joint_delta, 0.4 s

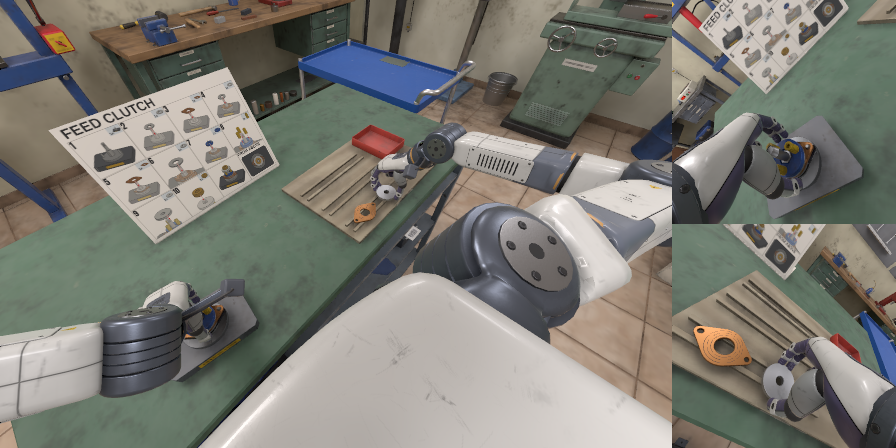R joints 106 120 -119 112 81 -42 -6, 340 -556 33, 0 0 -100, 100 0 0, 51, tips 15 12 124, 24 78 126, 6 77 125, -10 43 56, -22 42 51. L joints 104 14 -119 131 46 -77 119, 399 -7 66, 2 0 -100, -98 18 -2, 65, tips 15 -7 124, 24 -87 125, 7 -87 125, -10 -40 66, -21 -39 59. Torso joints 704. Base. Camera 100 -57 549, 41 -47 -78, -75 -66 0

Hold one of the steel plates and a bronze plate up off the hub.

R500500500500500501501512t500492500i500508500m500508500r500499500l501499501 L478496485493472498510484t500494500i500508500m500509500r500500500l500499499 B500500500
